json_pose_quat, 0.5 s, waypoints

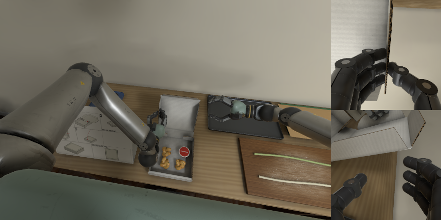R 566 -160 184, 18 93 -31, 56 16 81, 54, tips 0 -38 145, 23 34 147, 0 34 147, -23 33 147. L 512 100 159, 99 0 -16, 1 100 3, 0, tips 0 9 145, 23 -6 146, 0 -5 146, -23 -5 146. Base. Head 9 54. Camera 127 8 748, 57 9 -81, 15 -99 0
{"right": {"position": [0.566, -0.160, 0.184], "rotation": [0.104, -0.292, -0.753, -0.580], "gripper": 0.054, "thumb": [0.000, -0.038, 0.145], "index": [0.023, 0.034, 0.147], "middle": [0.000, 0.034, 0.147], "ring": [-0.023, 0.033, 0.147]}, "left": {"position": [0.512, 0.100, 0.159], "rotation": [0.648, 0.014, 0.761, 0.011], "gripper": 0.000, "thumb": [0.000, 0.009, 0.145], "index": [0.023, -0.006, 0.146], "middle": [0.000, -0.005, 0.146], "ring": [-0.023, -0.005, 0.146]}, "base": [0.000, 0.000, 0.000], "head": [0.150, 0.950]}

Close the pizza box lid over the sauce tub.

{"right": {"position": [0.588, -0.110, 0.099], "rotation": [0.150, -0.218, -0.757, -0.597], "gripper": 0.097, "thumb": [0.000, -0.061, 0.145], "index": [0.023, 0.056, 0.147], "middle": [0.000, 0.056, 0.147], "ring": [-0.023, 0.056, 0.147]}, "left": {"position": [0.512, 0.101, 0.158], "rotation": [0.650, 0.013, 0.759, 0.011], "thumb": [0.000, -0.016, 0.132], "index": [0.023, 0.006, 0.140], "middle": [0.000, 0.015, 0.134], "ring": [-0.023, 0.015, 0.135]}}
